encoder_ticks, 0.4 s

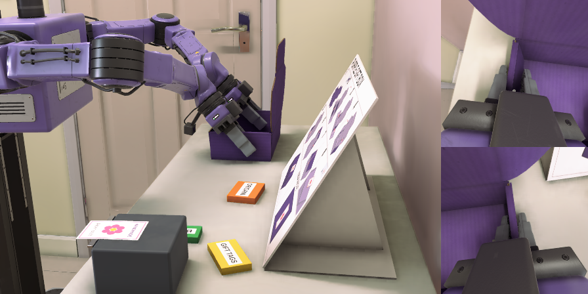R joints 95 26 71 105 -103 -96 122, 568 -77 811, 65 -18 -74, -13 -98 13, 17. L joints 93 44 74 110 -117 -75 93, 599 139 822, 70 -1 -72, -14 -98 -13, 28. Torso joints 629. Base. Camera 592 -1302 1198, -7 95 -30, 100 7 -3
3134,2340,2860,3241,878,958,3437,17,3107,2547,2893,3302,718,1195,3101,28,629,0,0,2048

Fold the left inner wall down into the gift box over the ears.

3130,2332,2848,3234,859,951,3440,14,3106,2541,2883,3289,724,1180,3099,21,628,0,0,2048
